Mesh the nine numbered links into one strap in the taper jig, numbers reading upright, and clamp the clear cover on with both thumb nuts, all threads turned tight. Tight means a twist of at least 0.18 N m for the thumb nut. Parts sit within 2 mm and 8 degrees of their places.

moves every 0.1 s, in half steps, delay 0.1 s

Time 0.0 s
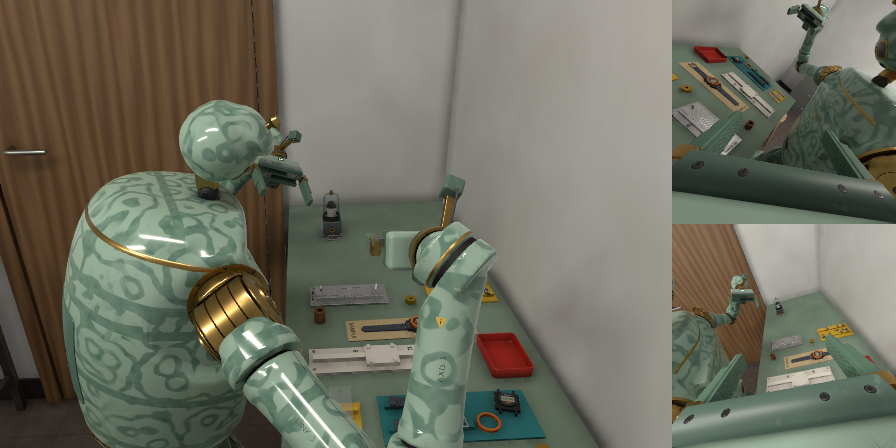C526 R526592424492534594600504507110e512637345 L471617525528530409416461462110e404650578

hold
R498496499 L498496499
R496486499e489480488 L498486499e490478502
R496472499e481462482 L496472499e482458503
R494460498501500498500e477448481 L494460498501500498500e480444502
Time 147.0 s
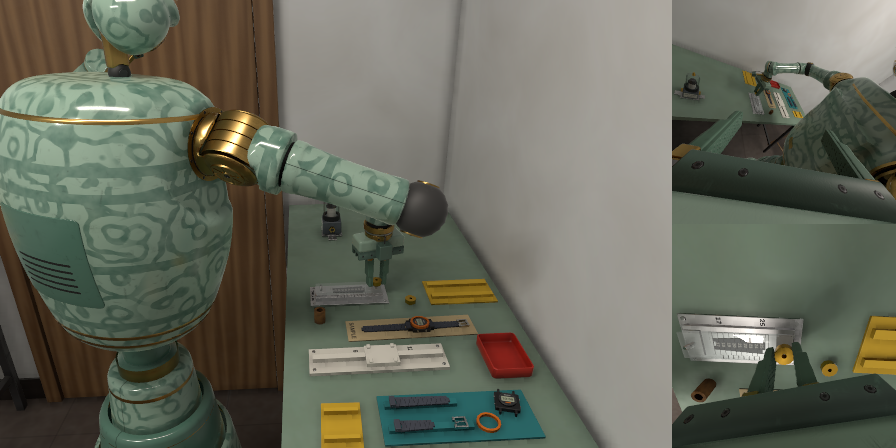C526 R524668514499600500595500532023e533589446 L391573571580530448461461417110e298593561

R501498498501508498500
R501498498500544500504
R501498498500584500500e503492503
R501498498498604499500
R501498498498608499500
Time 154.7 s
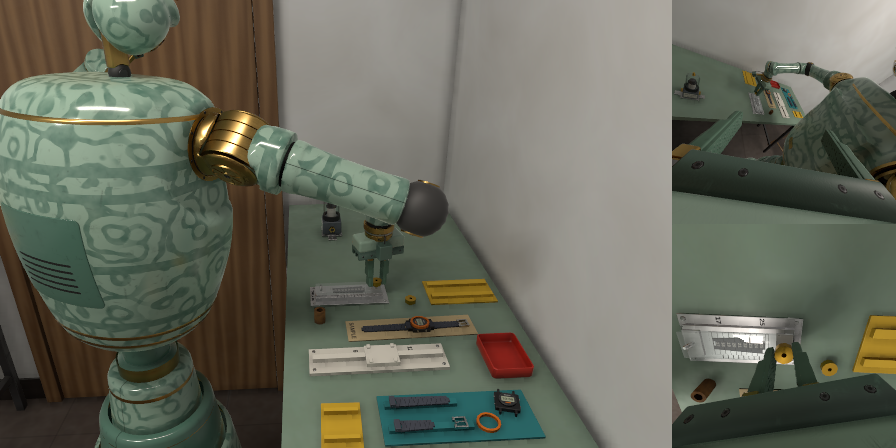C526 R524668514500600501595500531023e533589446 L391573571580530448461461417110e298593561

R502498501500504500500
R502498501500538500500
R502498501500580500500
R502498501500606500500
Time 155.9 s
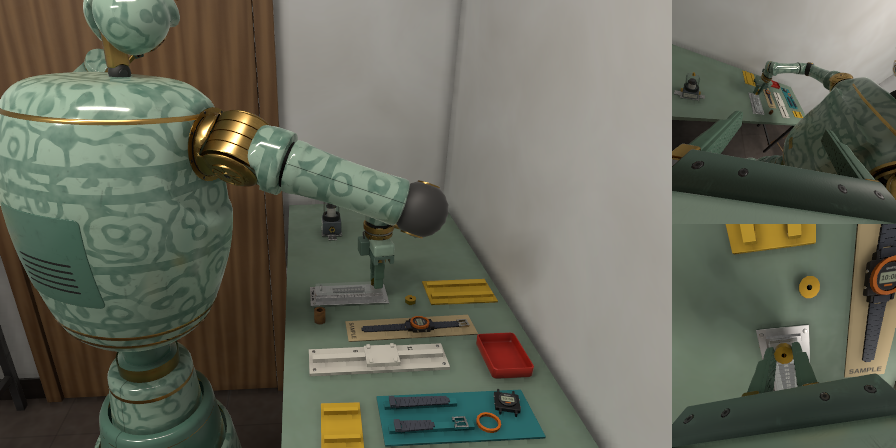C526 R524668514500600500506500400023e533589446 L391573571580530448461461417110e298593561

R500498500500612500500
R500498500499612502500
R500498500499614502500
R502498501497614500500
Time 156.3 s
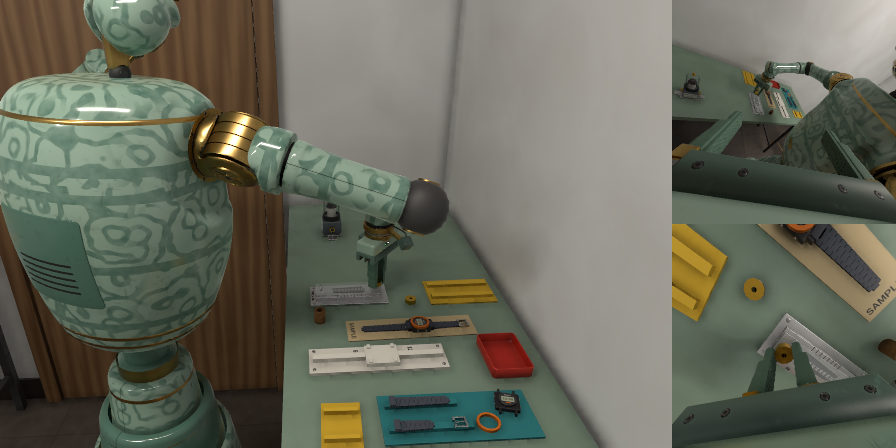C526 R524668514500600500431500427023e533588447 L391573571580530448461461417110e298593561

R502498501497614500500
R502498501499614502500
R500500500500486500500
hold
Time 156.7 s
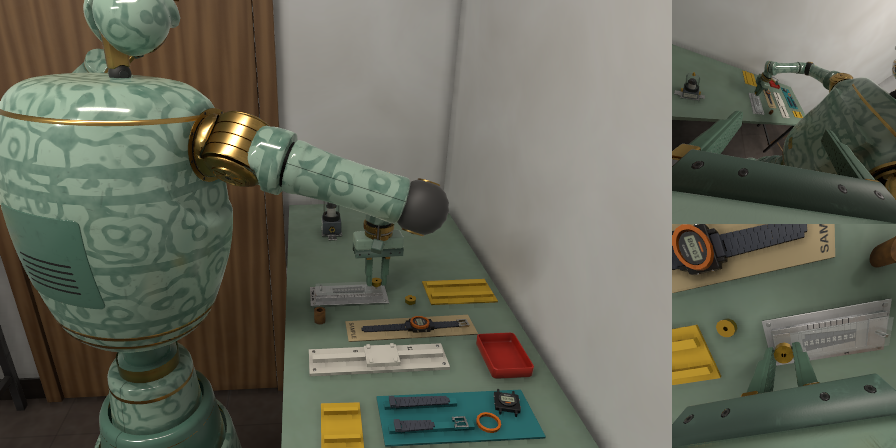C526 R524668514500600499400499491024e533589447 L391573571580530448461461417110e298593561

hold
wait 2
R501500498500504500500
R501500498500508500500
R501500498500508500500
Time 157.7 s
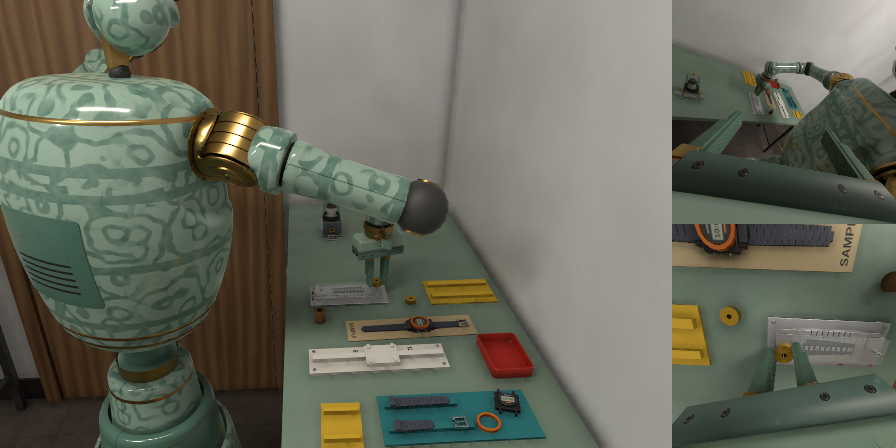C526 R524668514500600499405500468023e533589447 L391573571580530448461461417110e298593561

R500500500500502500500
hold
R498492499
R498482499
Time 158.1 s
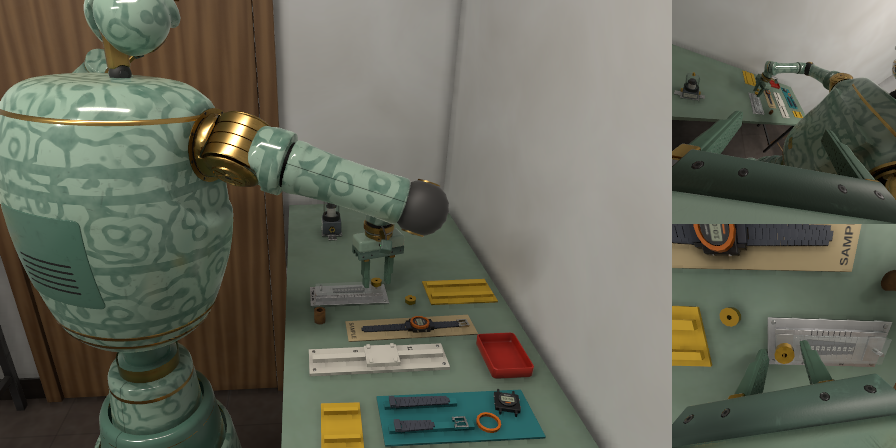C526 R524668514500600499405500469044e533589447 L391573571580530448461461417110e298593561

R503468497501496498500
R507454495500490500500
R514454493502478501496
R525466489502464501500
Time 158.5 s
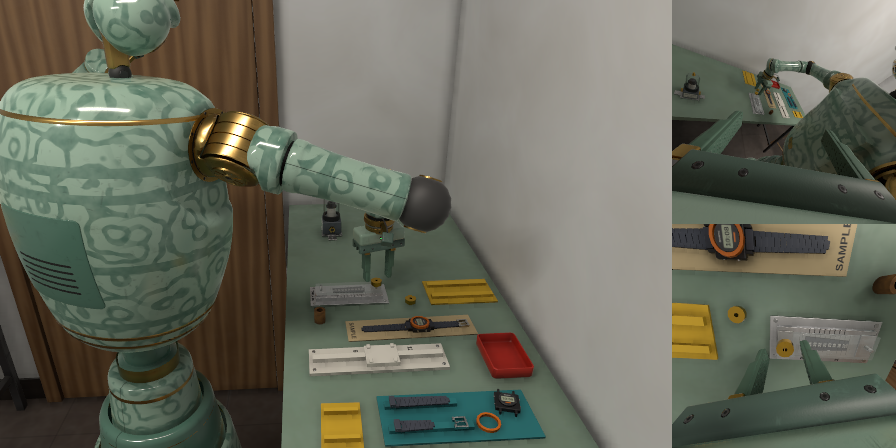C526 R524662513501600499406500466044e534586445 L391573571580530448461461417110e298593561

R531484484500452500500
R535494482500446500500
R535500482502444501500
R538500482503444500500
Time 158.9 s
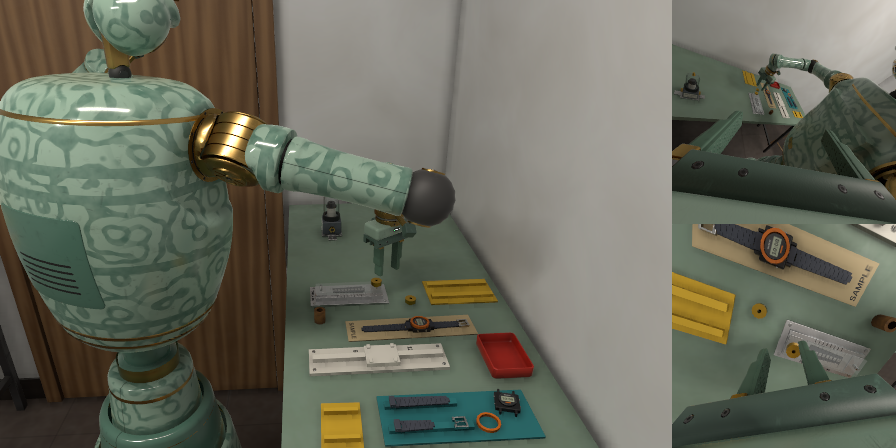C526 R530658511500600500421500438040e534582441 L391573571580530448461461417110e298593561

R538500482501442498500
R536500481500442500500
R534506484500448500500
R530518486501454498500
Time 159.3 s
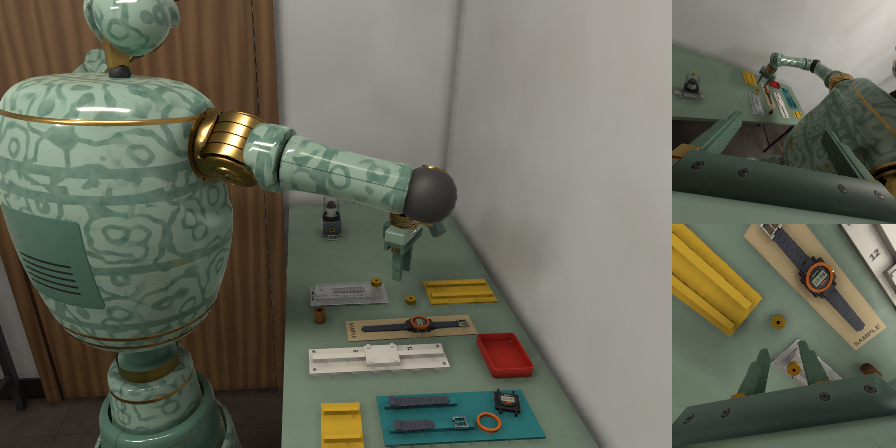C526 R538658507500600500453500412040e534580438 L391573571580530448461461417110e298593561

R523530488501464498500
R515540491500476500500
R507538498500488500500
R500526500
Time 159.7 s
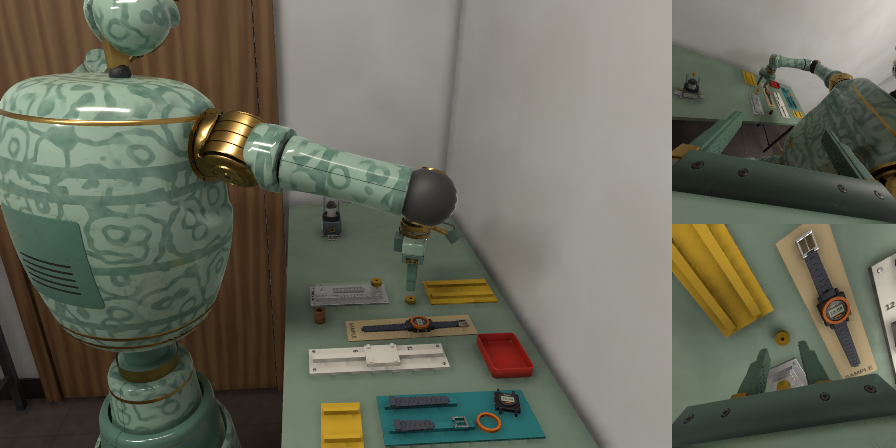C526 R543664504499600500478500402040e534581438 L391573571580530448461461417110e298593561

R498514499
R500506500
R500504500
hold
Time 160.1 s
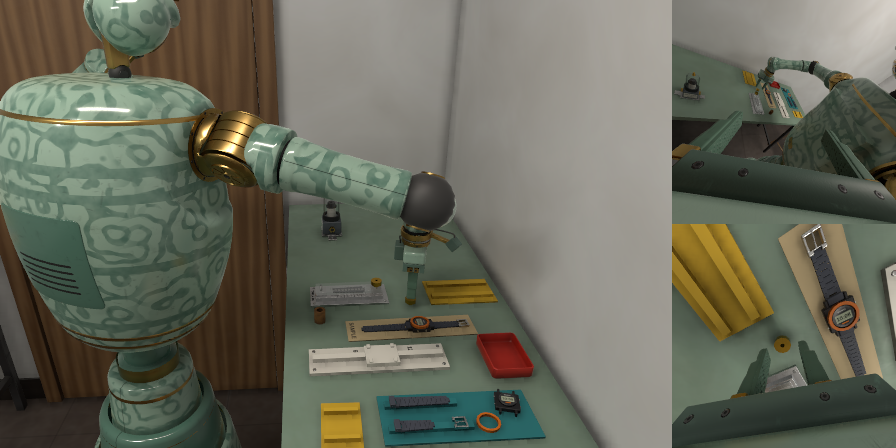C526 R543668504500600500480500402040e533583439 L391573571580530448461461417110e298593561

hold
hold
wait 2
R499510502
R499522504498502499500
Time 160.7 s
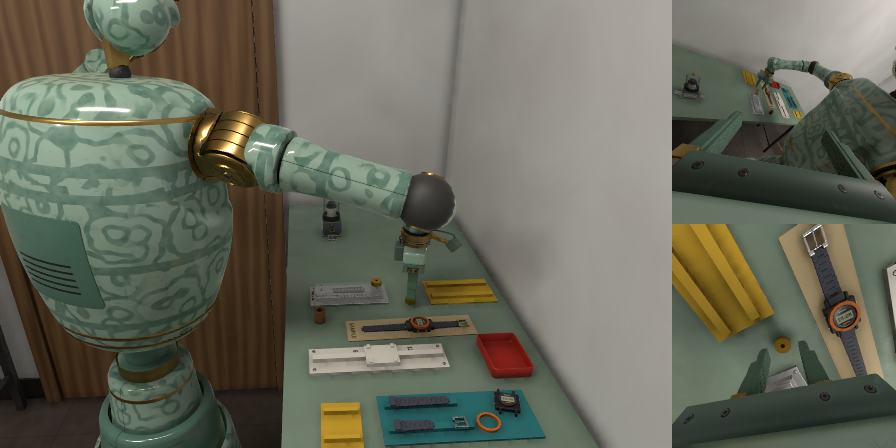C526 R544668504500600500480500402040e533583439 L391573571580530448461461417110e298593561

R499524502
R500520500
R500518500
R500514500
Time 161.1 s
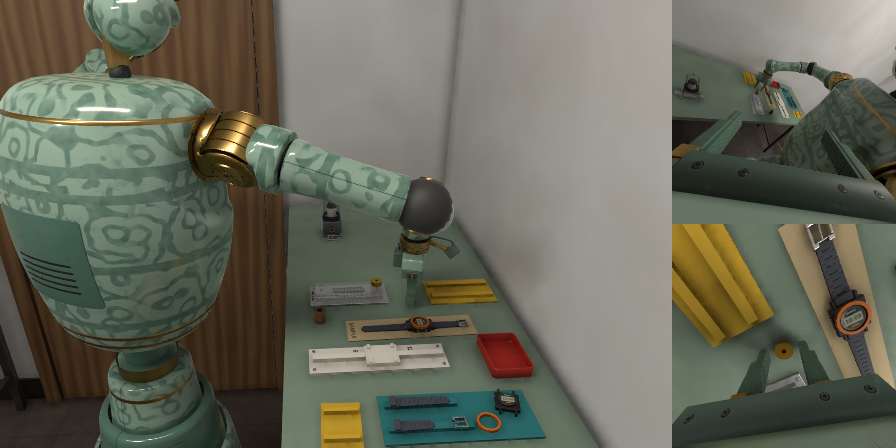C526 R543673505500600500479500402040e533586441 L391573571580530448461461417110e298593561

R500510500
R500506500
hold
hold
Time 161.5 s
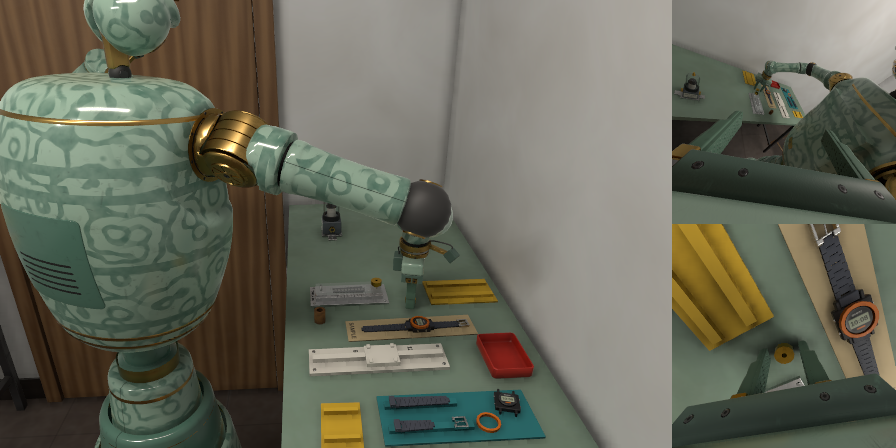C526 R543675505500600500479500402040e533587442 L391573571580530448461461417110e298593561

R498500499500500500478
hold
hold
hold
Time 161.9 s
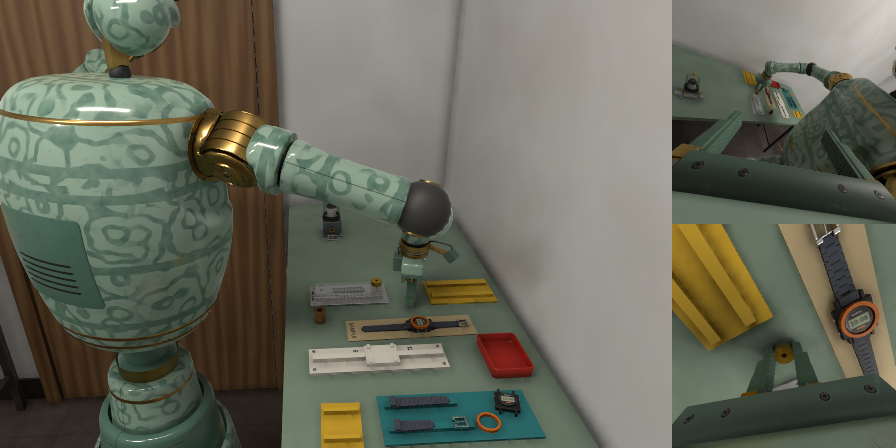C526 R543675505500600500479500402025e533587442 L391573571580530448461461417110e298593561

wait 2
R500486500
R500470500500498500500
R496448499500492500500
R487434500500482500500
R472436503500462500500
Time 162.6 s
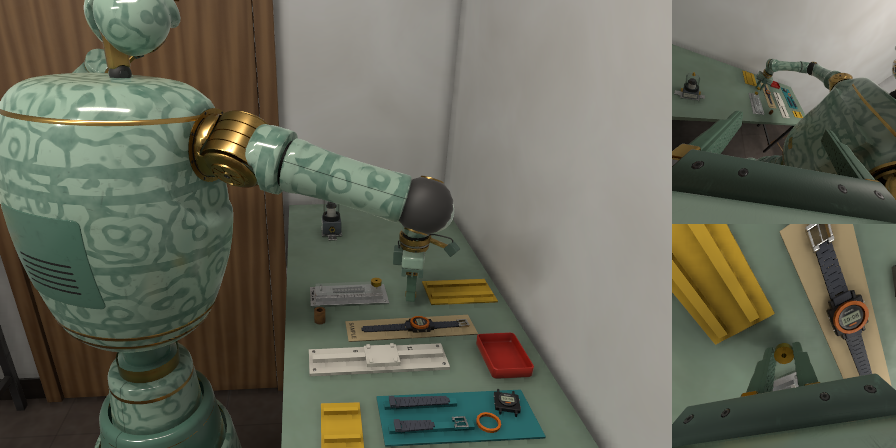C526 R543670505500600500482500402025e533584440 L391573571580530448461461417110e298593561

R459446505500444500500
R451466506500432500500
R448482507500428500500
R448494507500426500500
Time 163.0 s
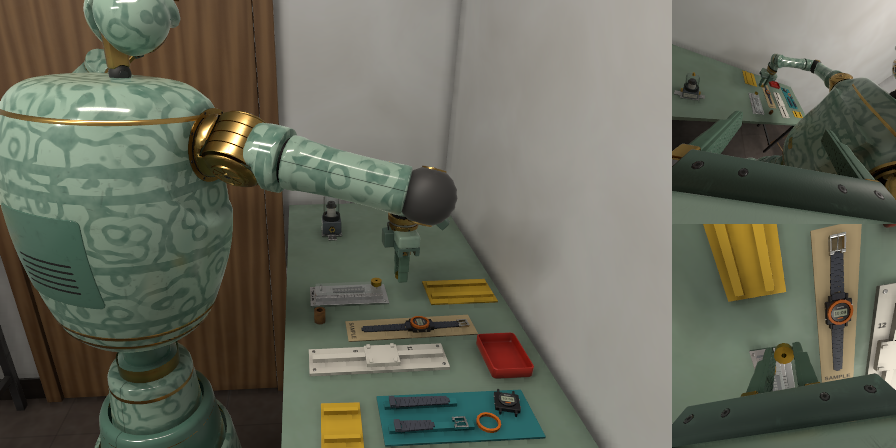C526 R535659506501600500518500402025e534580438 L391573571580530448461461417110e298593561

R447498508500426500500
R447500508500424500500
R445500507500424503500
R447498505500426503500e501508514
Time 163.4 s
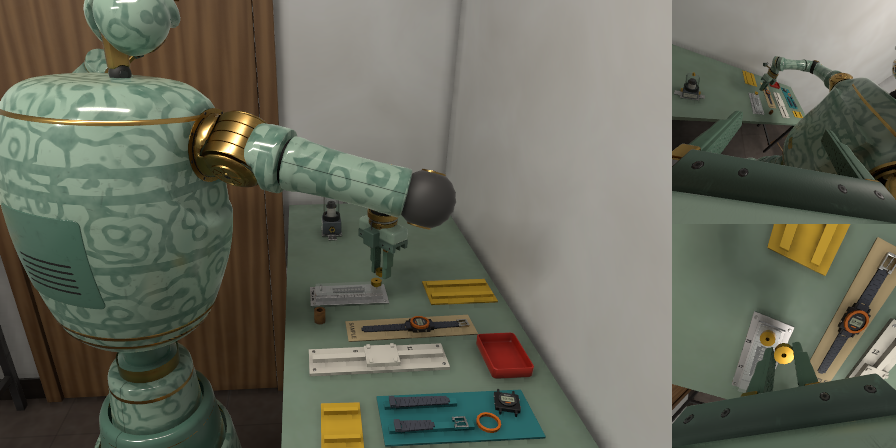C526 R524658508501600500567499426025e534582439 L391573571580530448461461417110e298593561

R445498507500426500500e502510517
R447498508500426500500
R447500508500426500500
R448500507502426501500
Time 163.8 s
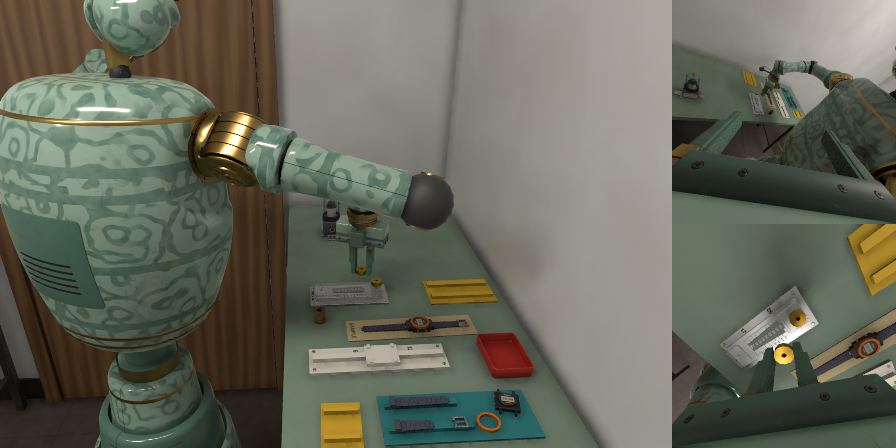C526 R513658509500600500596500472025e534585443 L391573571580530448461461417110e298593561

R447500505502426501500
R447498505500426500500
R447498508500426500500
R450500508500430500500
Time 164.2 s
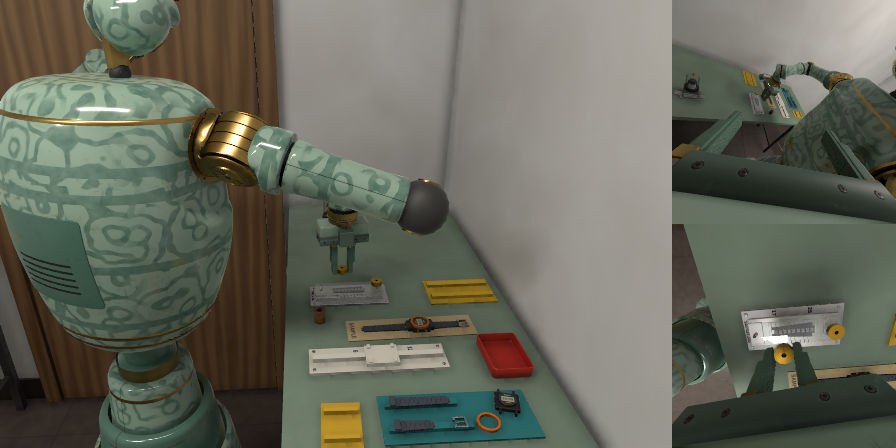C526 R502658511500600500596500526025e533589447 L391573571580530448461461417110e298593561

R454504506502436501500
R466518503502452501500
R477530502500468500500
R489528501500484500500
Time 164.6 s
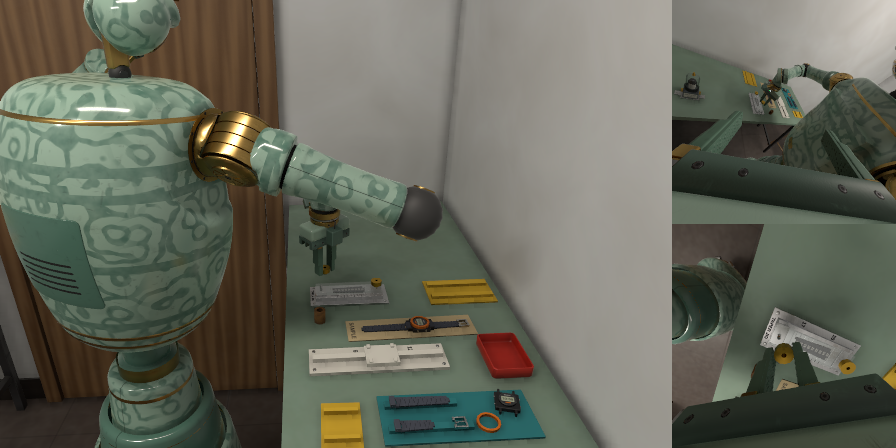C526 R492660512500600501575500566025e532594452 L391573571580530448461461417110e298593561

R496520499
R498512499
R498506499500500500500
R500502500
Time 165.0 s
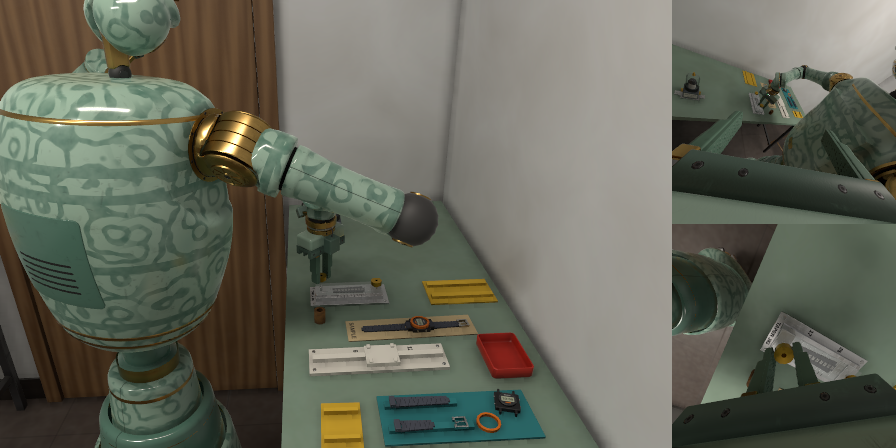C526 R491664513500600500570500572025e531597453 L391573571580530448461461417110e298593561

hold
hold
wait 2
R500504497
R499508494
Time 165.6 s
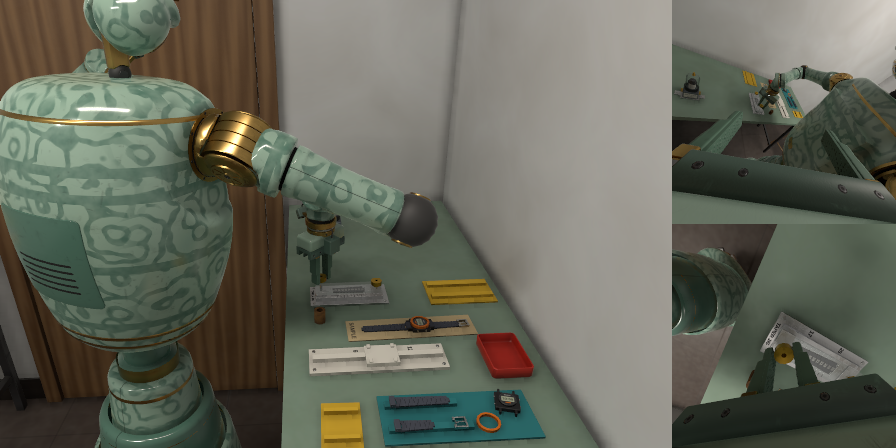C526 R491665513500600500570500572025e531598453 L391573571580530448461461417110e298593561

R498508496
R498506499
R500504500
R500504500
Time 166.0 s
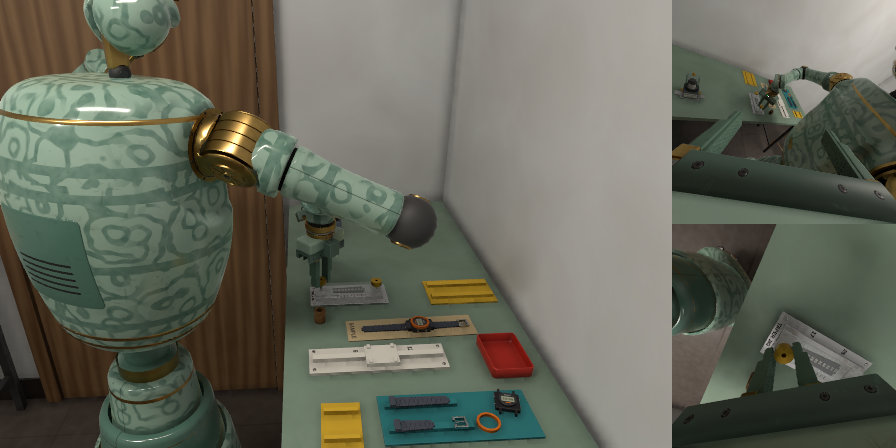C526 R491667512500600500570500572025e530598453 L391573571580530448461461417110e298593561

hold
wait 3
R501500498
R501502498
R500504500
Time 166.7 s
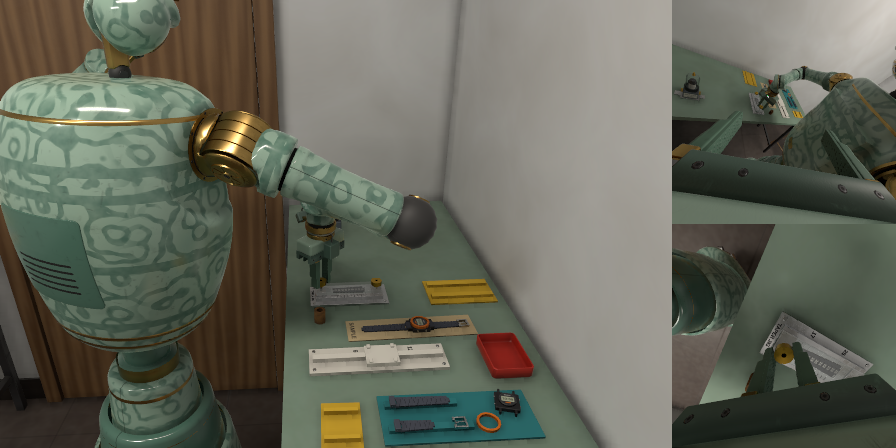C526 R491667512500600500570500572025e530598453 L391573571580530448461461417110e298593561

R500504500498522499504
R500502500498564499500
R500502500500596500500
R500502500500606500500
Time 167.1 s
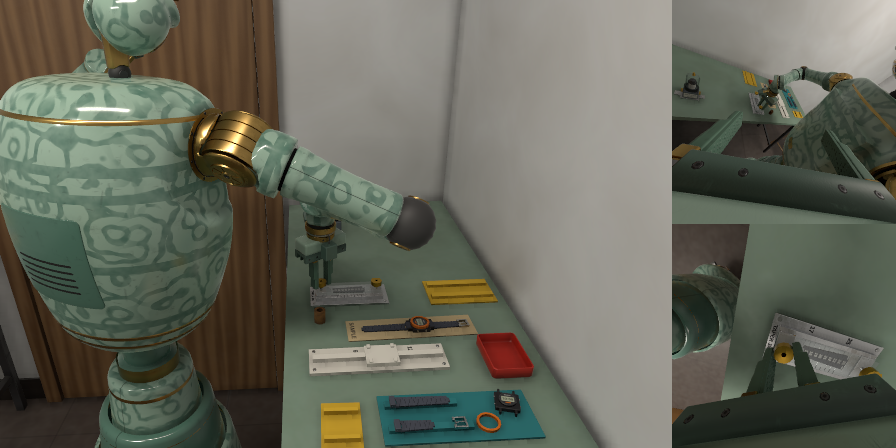C526 R491668512500600500588500548025e530599453 L391573571580530448461461417110e298593561

R500502500500608500500
R500502500500608500500
R500502500500608500500
R500502500499608502500
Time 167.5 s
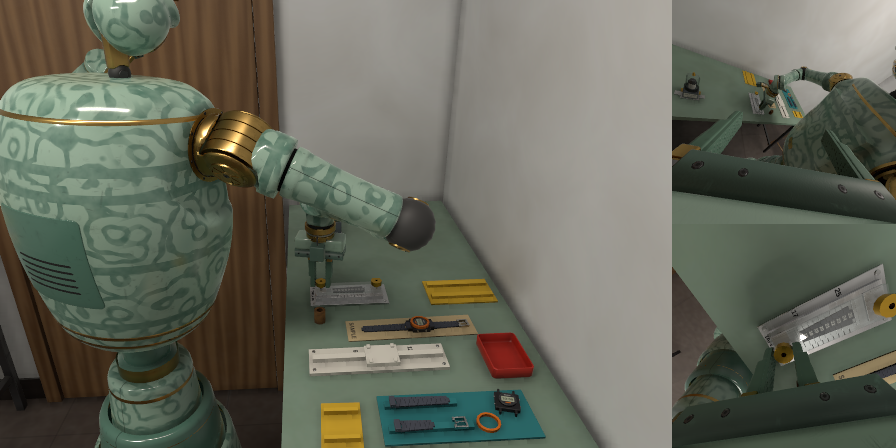C526 R491668512500600500596500472025e530599453 L391573571580530448461461417110e298593561

R500502500499608502500
R500502500500608500500
R501502498498606499500
R501502498497608500500
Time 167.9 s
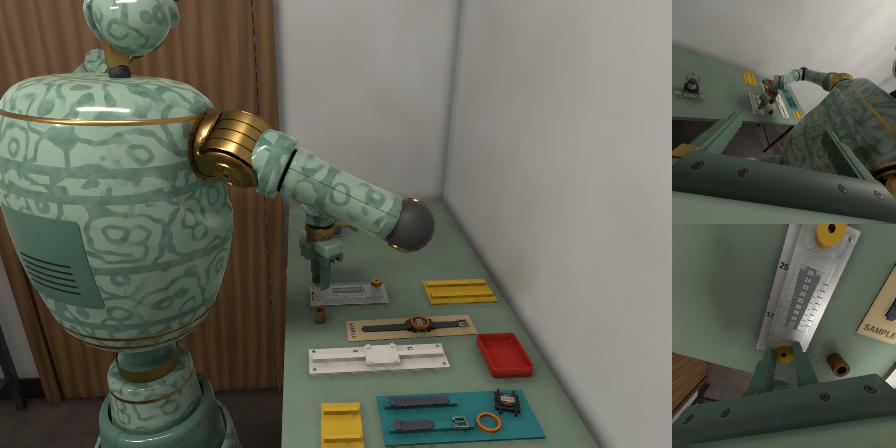C526 R491668512500600500548500412025e530600453 L391573571580530448461461417110e298593561

R501502498499608502500
R501502498500608500500
R501502498498608499500
R501502498497608500500
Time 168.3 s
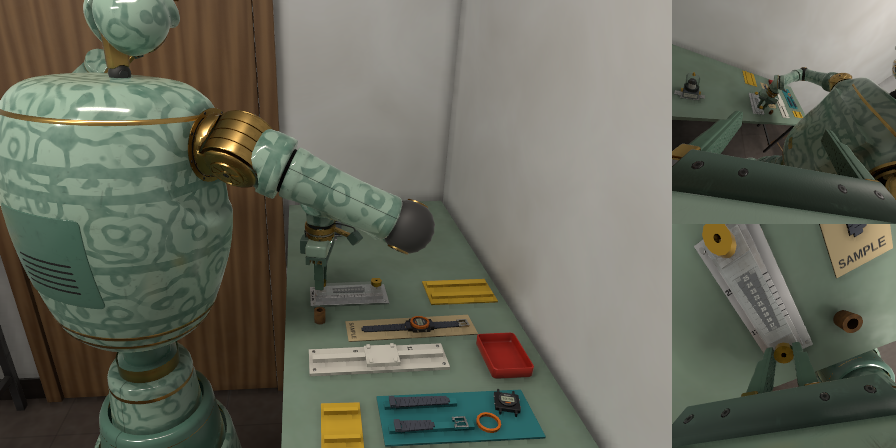C526 R491668512500600500472500404025e529600452 L391573571580530448461461417110e298593561

R501502498497608500500
R501502498499608502500
R501502498500606500500
R501502498500608500500
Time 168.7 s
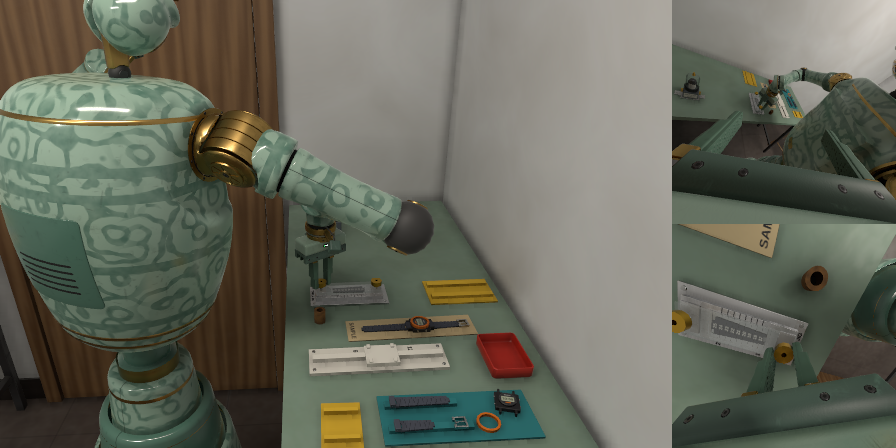C526 R491668512500600500412500452025e529601452 L391573571580530448461461417110e298593561

R500502497497608500500
R500502497497608500500
R500502497499608502500
R500502497500608500500
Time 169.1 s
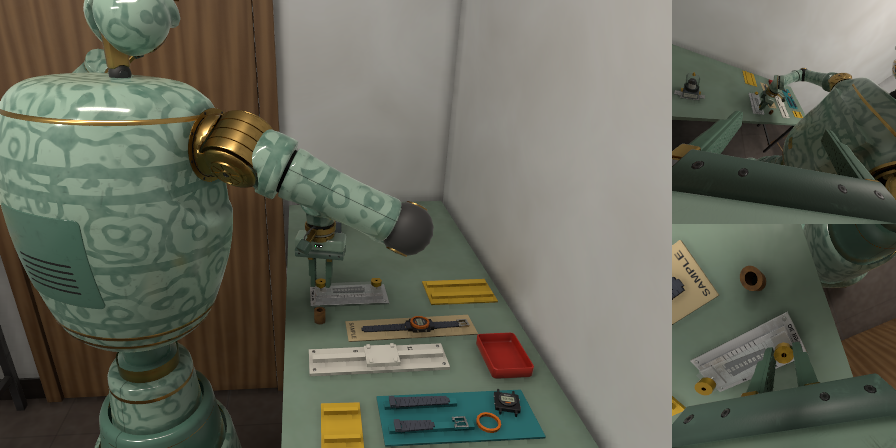C526 R491668512500600500404500528025e529601452 L391573571580530448461461417110e298593561

R500504497499608502500
R500504497499606502500
R500502497499608502500
R500502497500608500500
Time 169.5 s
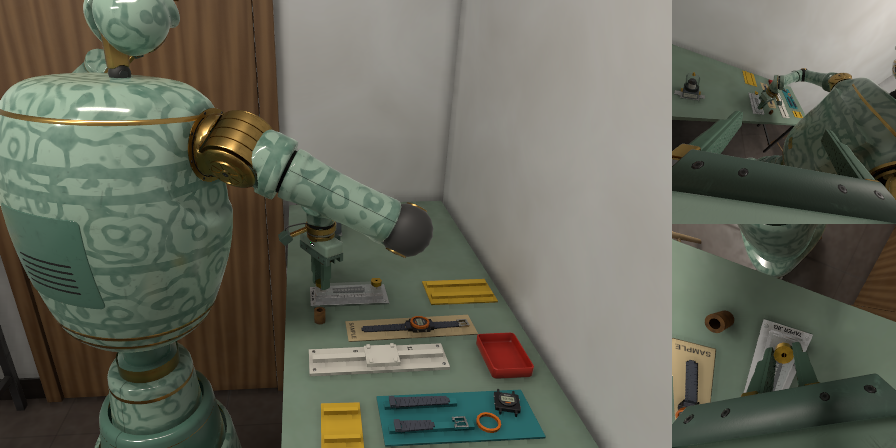C526 R491668512500600500452500588025e529602452 L391573571580530448461461417110e298593561

R498502499500584500500
R498504499500542500500
hold
R498502499
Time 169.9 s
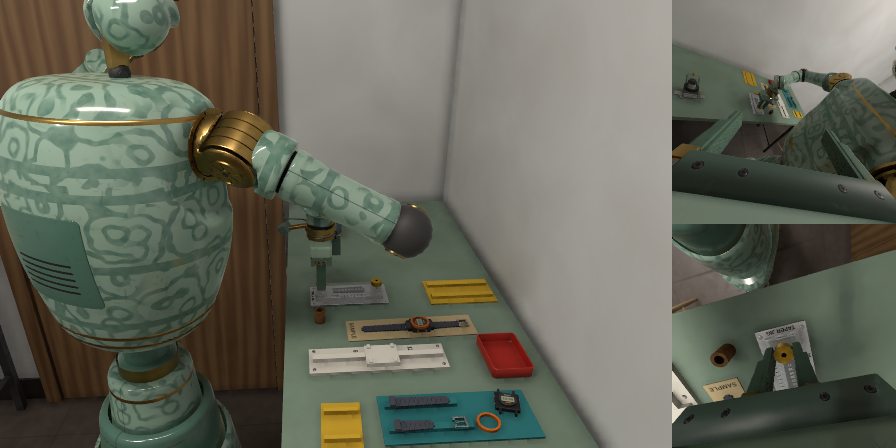C526 R491668512500600501498499600025e528602451 L391573571580530448461461417110e298593561

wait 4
R500500500500500500500
hold
hold
hold
R500500500500500500510
R498502499
R498504499
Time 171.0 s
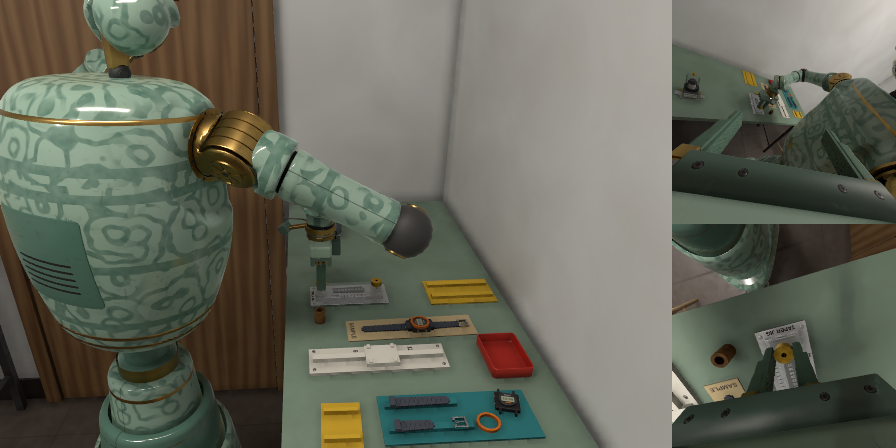C526 R491668512500600501499499600034e528602451 L391573571580530448461461417110e298593561

R498502499499498502500
R500500500500482500500
R500498500500444500500
R500498500500410500500
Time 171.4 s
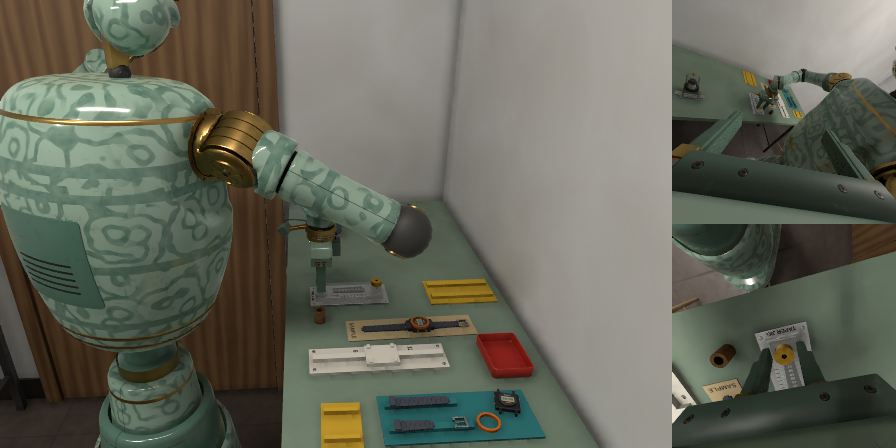C526 R491669512500600500494500600035e528602451 L391573571580530448461461417110e298593561

R501500498500394500500
R500500497500392500500
R498500499501394498500
R500498500503394500500
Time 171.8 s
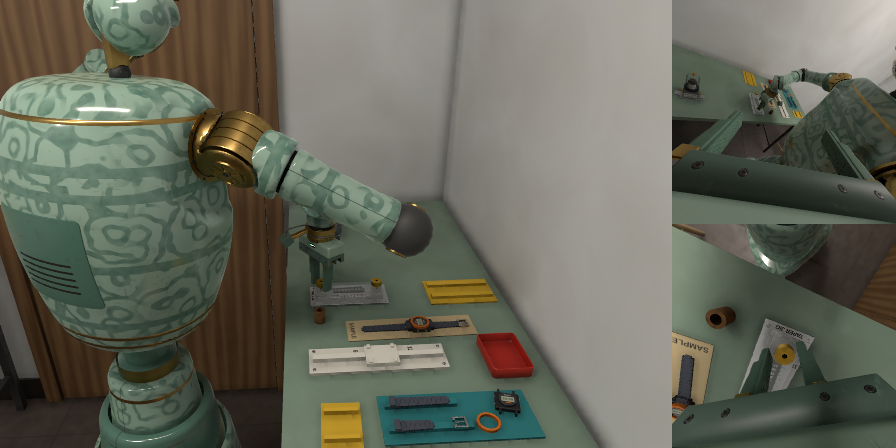C526 R491669512500600500430500572035e529602452 L391573571580530448461461417110e298593561

R500500500502392501500
R500500500500392500500
R500500500500394500500
R500498500500392500500
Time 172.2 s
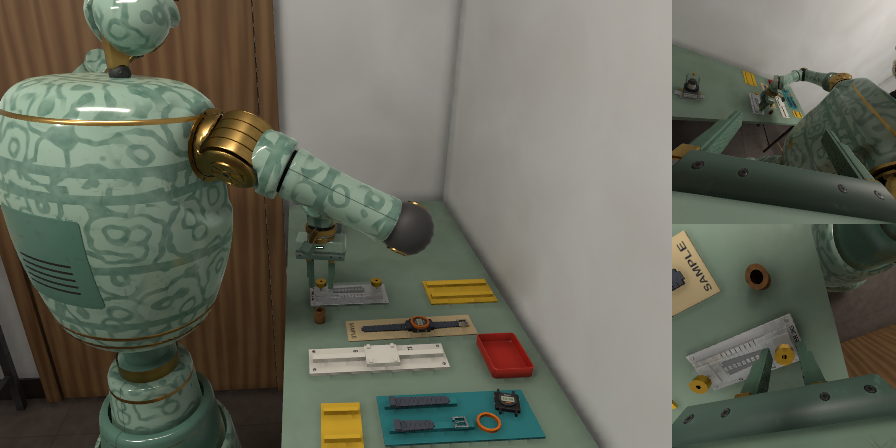C526 R491669512500600500400500502035e529601452 L391573571580530448461461417110e298593561

R500498500501392498500
R500500500501394498500
R498500499500394500500
R498500499500392500500
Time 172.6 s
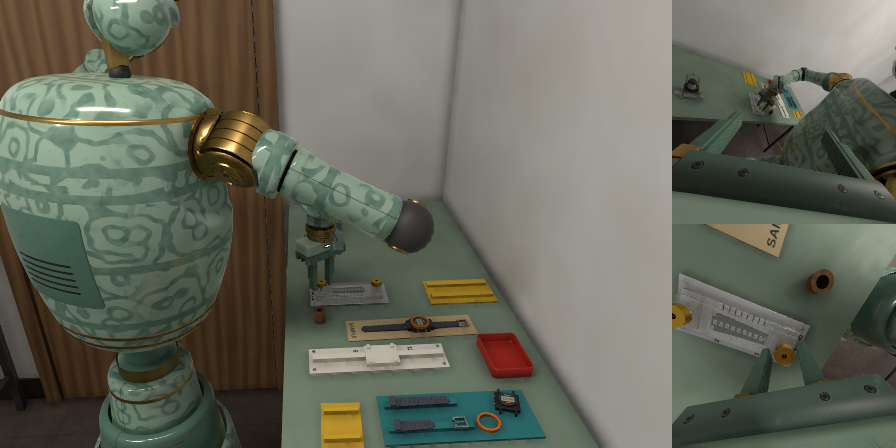C526 R491669512500600500428500431035e529600453 L391573571580530448461461417110e298593561

R500500500500392500500
R501500498503394500500
R501498498503394500500
R498498499500394500500
